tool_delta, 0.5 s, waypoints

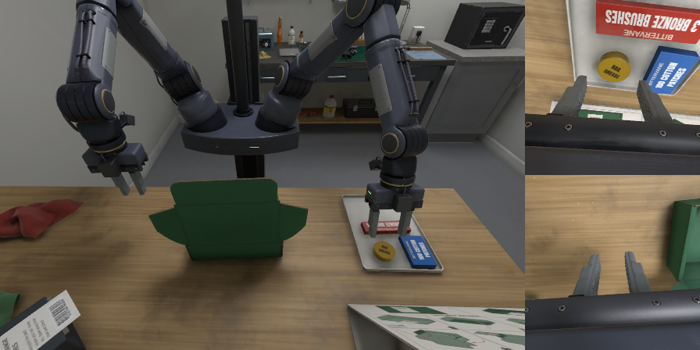R -329 400 418, 0 100 0, 100 0 3, 30. L 294 490 348, 1 94 -35, 100 0 3, 62. Base. Camera 1422, -2 65 76, 100 2 0

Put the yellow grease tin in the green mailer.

R499500501500500500500 L502503556499501500500 B500500500
